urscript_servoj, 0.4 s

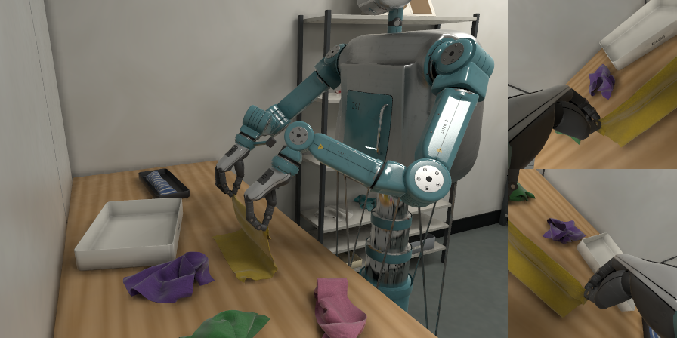R joints 47 25 -57 102 22 -87 56, 498 -110 143, -9 0 -100, 100 -1 -9, 0, tips 15 44 122, 19 56 125, 4 53 123. L joints 35 18 -38 101 14 -89 39, 507 131 141, -9 0 -100, -100 0 9, 0, tips 16 -44 123, 20 -57 125, 4 -52 123. Torso joints 377. Base. Camera 849 914 532, -36 -89 -29, -92 38 -2
servoj([0.8119, 0.4420, -0.9878, 1.7825, 0.3894, -1.5129, 0.9818]) # right
rq_move(255) # right
set_thumb([0.015, 0.044, 0.122]) # right
set_index([0.019, 0.056, 0.125]) # right
set_middle([0.004, 0.053, 0.123]) # right
servoj([0.6150, 0.3134, -0.6609, 1.7660, 0.2373, -1.5545, 0.6813]) # left
rq_move(255) # left
set_thumb([0.016, -0.044, 0.123]) # left
set_index([0.020, -0.057, 0.125]) # left
set_middle([0.004, -0.052, 0.123]) # left
set_torso([0.377])
set_base([0.000, 0.000, 0.0000])

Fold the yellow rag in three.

servoj([0.8154, 0.3977, -1.0292, 1.5713, 0.3267, -1.3083, 0.9646]) # right
set_thumb([0.018, 0.063, 0.113]) # right
set_index([0.020, 0.040, 0.118]) # right
set_middle([0.004, 0.048, 0.121]) # right
servoj([0.6422, 0.2845, -0.6999, 1.5493, 0.1974, -1.3357, 0.6762]) # left
set_thumb([0.018, -0.064, 0.113]) # left
set_index([0.020, -0.040, 0.118]) # left
set_middle([0.005, -0.048, 0.122]) # left
